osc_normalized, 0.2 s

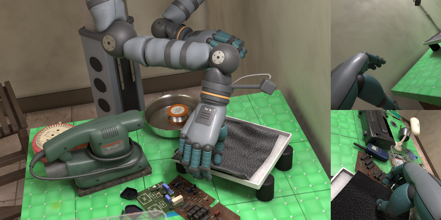R 471 -313 73, 0 0 -100, 10 -99 0, 36, tips 15 21 124, 21 72 125, 4 72 125, -12 72 122, -27 74 109. L 287 30 70, 75 0 -66, -66 0 -75, 96, tips 15 12 123, 21 -106 124, 4 -106 125, -13 -107 122, -28 -104 102. Camera 965 -996 841, -53 61 -59, 79 60 -10

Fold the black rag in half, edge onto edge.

[-0.001, 0.011, 0.002, 0.000, 0.000, 0.000, 0.46, 0.000, 0.019, 0.000, 0.000, -0.012, 0.000, 0.000, -0.013, 0.000, 0.000, -0.012, 0.000, 0.000, -0.013, 0.000, 0.000, 0.000, 0.000, 0.000, 0.000, 0.000, -1.00, 0.000, 0.000, 0.000, 0.000, 0.000, 0.000, 0.000, 0.000, 0.000, 0.000, 0.000, 0.000, 0.000, 0.000, 0.000]
